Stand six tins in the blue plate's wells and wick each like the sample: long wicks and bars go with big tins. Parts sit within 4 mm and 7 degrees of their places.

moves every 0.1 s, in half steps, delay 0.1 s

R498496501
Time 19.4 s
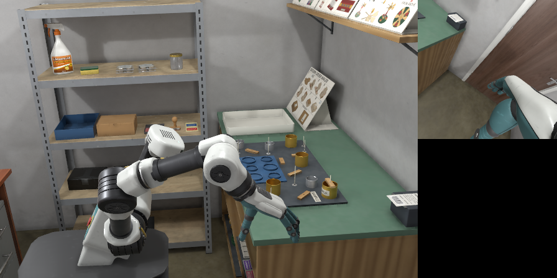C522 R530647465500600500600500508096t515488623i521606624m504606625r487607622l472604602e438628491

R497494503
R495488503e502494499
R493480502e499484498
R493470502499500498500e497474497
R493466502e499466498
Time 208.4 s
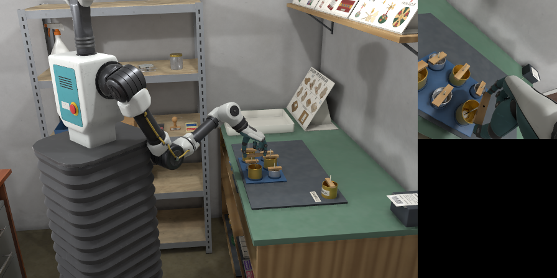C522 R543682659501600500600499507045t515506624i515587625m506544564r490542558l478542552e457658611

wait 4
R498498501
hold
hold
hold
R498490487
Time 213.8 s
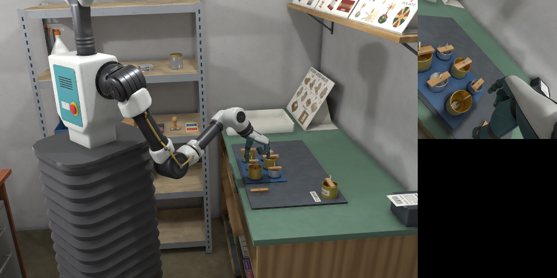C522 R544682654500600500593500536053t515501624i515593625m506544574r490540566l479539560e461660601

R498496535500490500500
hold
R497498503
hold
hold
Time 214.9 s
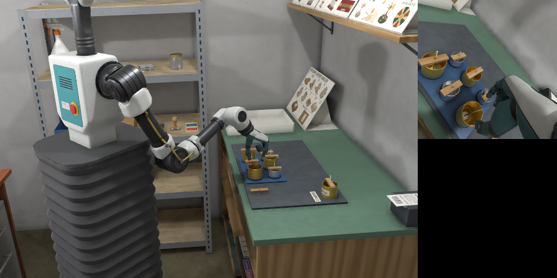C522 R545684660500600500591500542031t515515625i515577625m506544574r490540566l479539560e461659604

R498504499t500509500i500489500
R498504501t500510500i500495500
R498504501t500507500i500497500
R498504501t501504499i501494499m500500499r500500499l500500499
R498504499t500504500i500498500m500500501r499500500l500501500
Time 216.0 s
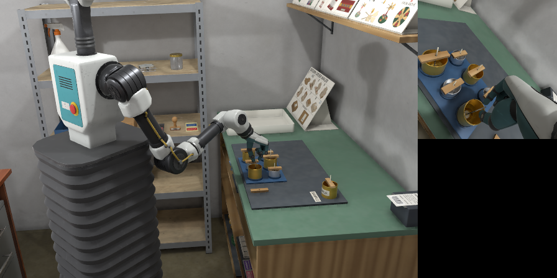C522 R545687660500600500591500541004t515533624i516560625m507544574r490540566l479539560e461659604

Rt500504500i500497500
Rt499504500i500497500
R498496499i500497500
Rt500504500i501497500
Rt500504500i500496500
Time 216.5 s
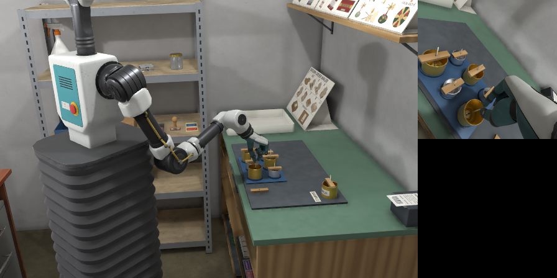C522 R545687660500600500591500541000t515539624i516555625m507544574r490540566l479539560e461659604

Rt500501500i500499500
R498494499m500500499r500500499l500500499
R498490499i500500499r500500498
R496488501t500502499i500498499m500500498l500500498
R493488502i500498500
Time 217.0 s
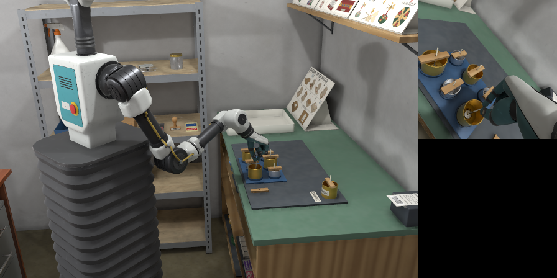C522 R545687660500600500591500541000t515539625i516555625m507544574r490540565l478539559e461659604

R491492503
R491494503
hold
hold
hold
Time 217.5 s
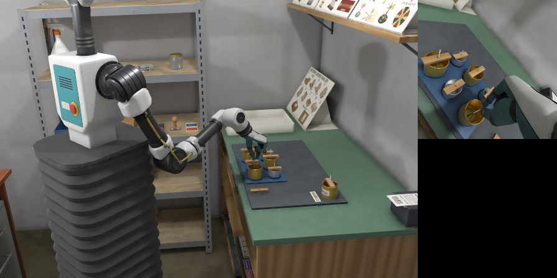C522 R543686661500600500591500542000t515540624i516555626m507544572r490540564l478539558e460659605

R508498500
R516500501
R512504502
R502506501
hold
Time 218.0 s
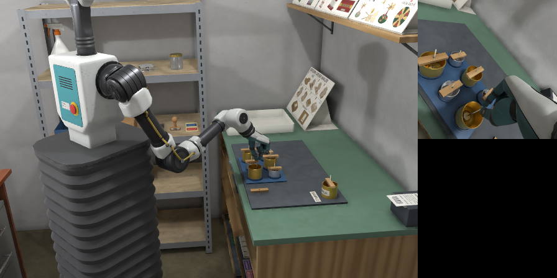C522 R546687661500600500591501542000t515540624i516555626m507544572r490540564l478539558e462659605

R496498501501500498500
hold
hold
R498496499
Rt500501500i500499500
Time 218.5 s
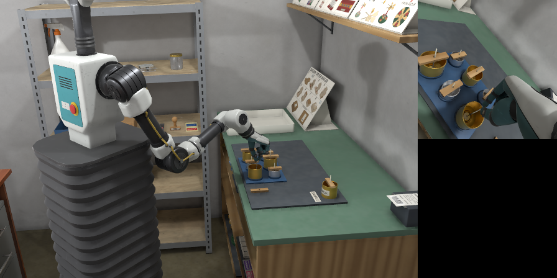C522 R546687661500600500591500542000t515540624i516555626m507544572r490540564l478539558e461659604

R498494499t500499500i500500501
Rt500498500i500502500
Rt500496500i500504499
R498488499t500490500i499511499
R497476497t500479500i499521500m500500501r500500501l500500501
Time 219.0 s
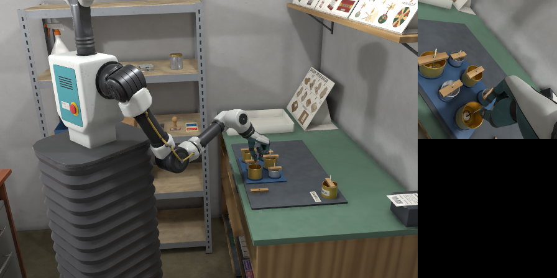C522 R546686661500600500591500542002t515535624i516559625m507544572r490540564l478539558e462659604

R496472480500504500500t500470500i499529500
R496478451500512500500t500470500i499529500m500500501r500500501
R494488421500518500500m500500501l501500501
R494496402500522500500i500508499
R494516402499524502500
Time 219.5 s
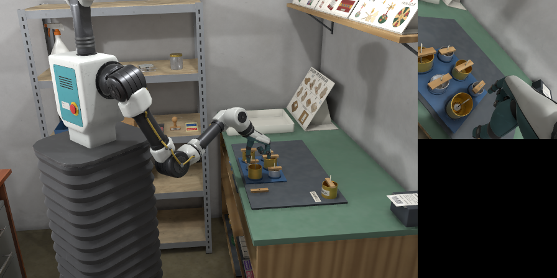C522 R545683646500600500595500531055t514499625i514595626m507544574r490540566l479539559e462661592

R495544413500524500500
R494566436500524500500
R494574463498522499500
R496568484498518499500
R497554495500512500500
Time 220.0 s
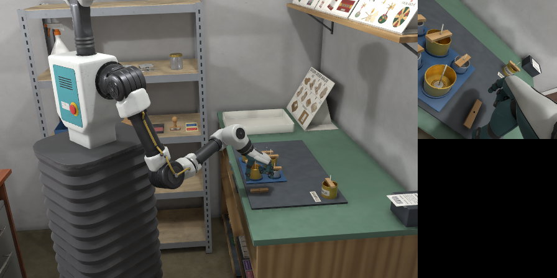C522 R545699632500600500599500512056t514498624i515595625m507544574r490540566l479539560e457663580

R499532498500508500500
hold
hold
hold
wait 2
R499496502
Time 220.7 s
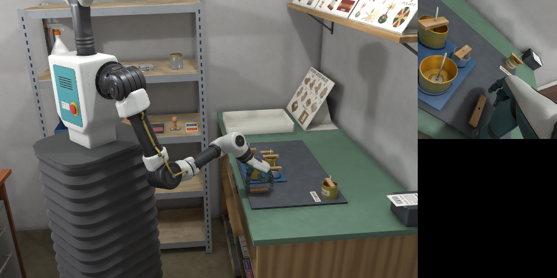C522 R545703631500600500600500508056t514498624i515595625m507544574r490540566l479539560e456663581

hold
R499498502
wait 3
R498508499t500501500i500497500
R498520499m500500499r500500499l500500499
R496524499m499500500r500501500l500500499
R496518501t500502500r500500501l500500501
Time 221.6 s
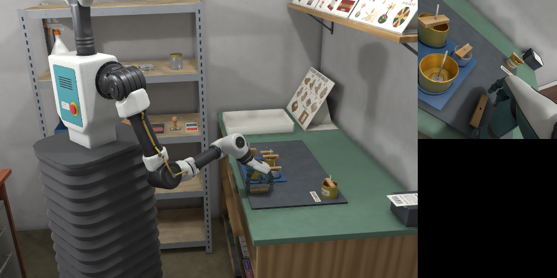C522 R545706631500600500600500508054t514499625i515593625m507544574r490540565l479539559e456663581

R498508501m500500501r500500501l500500501
R498502499
hold
hold
hold
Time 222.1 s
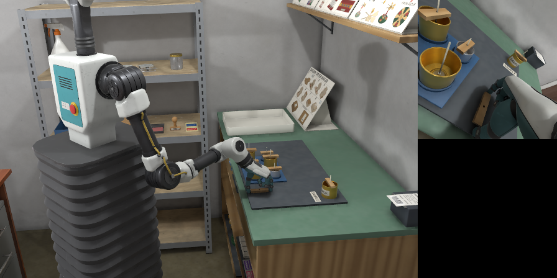C522 R545708631500600500600500508052t514501625i515592625m506544574r490540566l479539560e455663581

Rt500504500i500493501
hold
Rt500504500i500495500
Rt501500500i500502500
Rt501503500i501498500m500500499r500500499l500500499
Rt501507500i501494500m500500497r500500497l501500497
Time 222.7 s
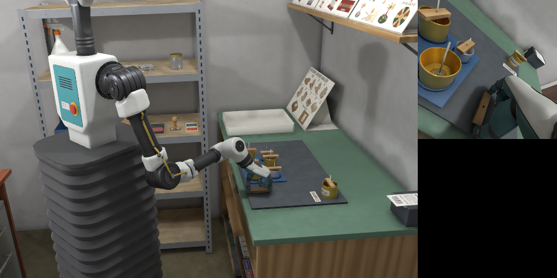C522 R545708631500600500600500508047t515504625i515588626m506544574r490540566l479539560e455663581

R498488501t500507500
R498472501t500508500i500493500m500500497r500500497l501500497
R499450504i500493500m500500497r500500497
R498428506i500492500m500500497r500500497l500500498
R499410516m500500497r500500497l500500498
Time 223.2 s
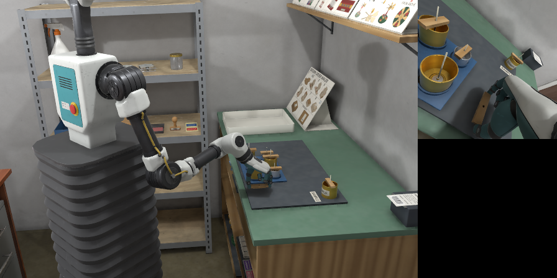C522 R545702631500600500600500508044t515506624i515587625m506544570r490540562l479539556e456663581

R497398532498502499500
R496408557m500500497r500501498l500501498
R494434582
R494462596
R495484594500500500500m500501499r499501499l500501499
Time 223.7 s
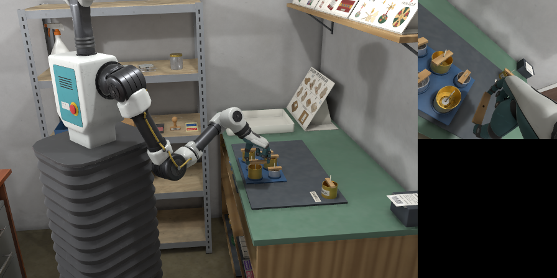C522 R544681647500600499600500507044t515506624i515586625m506544565r491541558l479540553e459661600

R495498580
R495508553
R495510530
R497504512
R497498503
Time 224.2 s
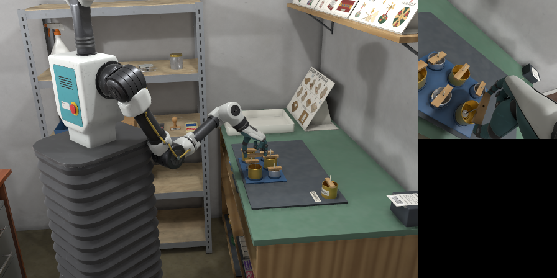C522 R543682660500600499600500507045t515506624i515586625m506545565r490541558l478541552e458658612

hold
hold
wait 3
R496498499
hold
hold
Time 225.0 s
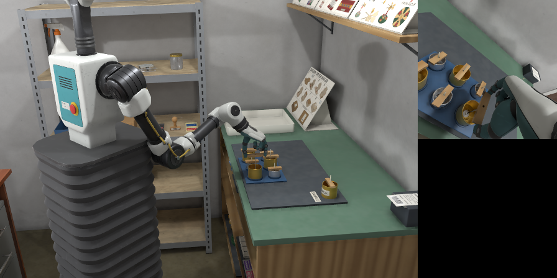C522 R543682660500600500600500507045t515506624i515586625m506545565r490541558l478541552e457658612

R498496499
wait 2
R499502498
R499508498502498501500
R499520498
R498530499500498500500
R496538499
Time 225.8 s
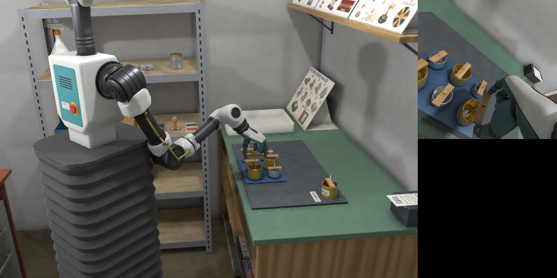C522 R543686659500600500600500508045t515506624i515586625m506545565r490541558l478541552e457659610

R496538501
R496532501
R498520499
R498508499
hold
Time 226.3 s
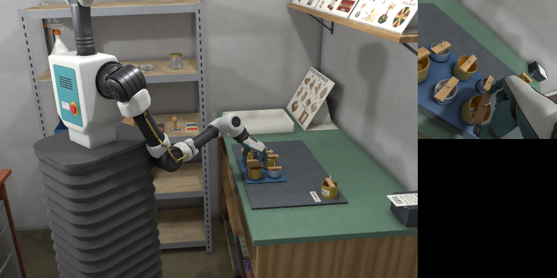C522 R543694659500600500600500508045t515506624i515586625m506545565r490541558l478541552e456659609

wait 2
Rt500504500i500496500
Rt501500500i500499500
Rt500498500i500502500
Rt500496500i500504500
Rt500496500i500504500
Rt500498500i500504500m500500502r500500502l500499501
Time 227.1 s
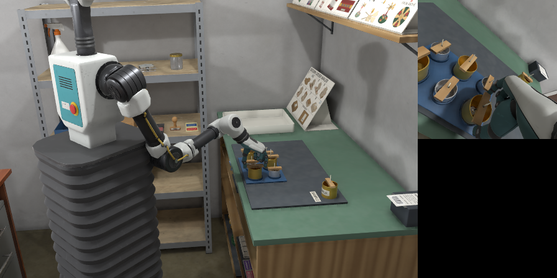C522 R543694659500600500600500508051t515502624i515590625m506545565r490541558l478541552e456659609

Rm500499505r500499504l500499504
Rm500499507
R498490499r500500504l500500502
R498476499m500500504r500501503l500500502
R496456499r500500502
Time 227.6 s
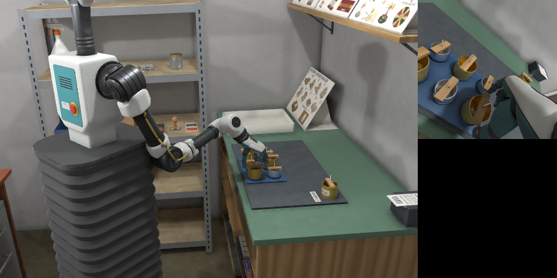C522 R543693659500600500600500508052t515501624i515593625m506544572r490541563l478540556e456659609

R495438496m500500502r500500502
R491426483l501500502
R484422464r500500502
R475434444
R466458425l500499501
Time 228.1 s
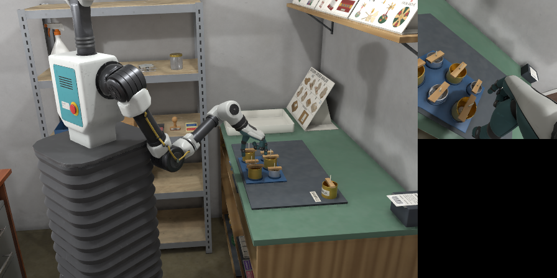C522 R541677654500600500600500508052t515501624i515593625m506544574r490541566l479540559e457659608

R464478418
R467490423
R472496440
R478498456
R485498473
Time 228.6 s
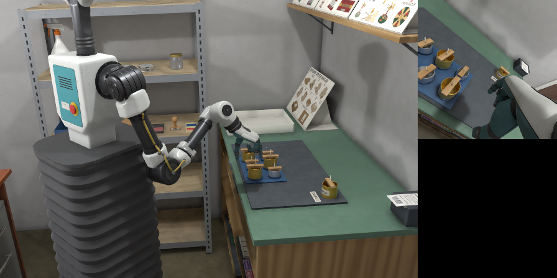C522 R533674635500600500600500508052t515501624i515593625m506544574r490541566l478539560e455664588

hold
hold
R499496502
hold
hold
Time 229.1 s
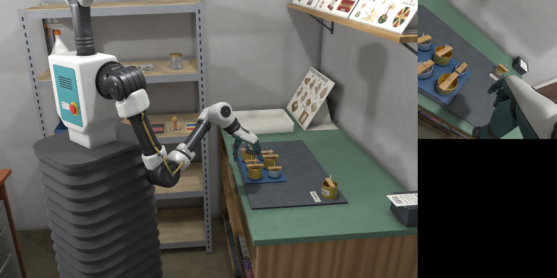C522 R533674633500600500600500508052t515501624i515593625m506544574r490541566l478539560e455664586

hold
hold
hold
hold
hold
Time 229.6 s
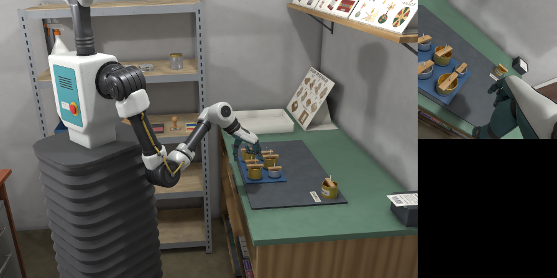C522 R533674633500600500600500508052t515501624i515593625m506544574r490541566l478539560e455664586

hold
hold
hold
hold
hold
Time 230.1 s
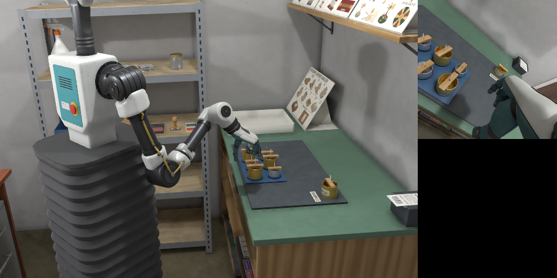C522 R533674633500600500600500508052t515501624i515593625m506544574r490541566l478539560e455664586

done
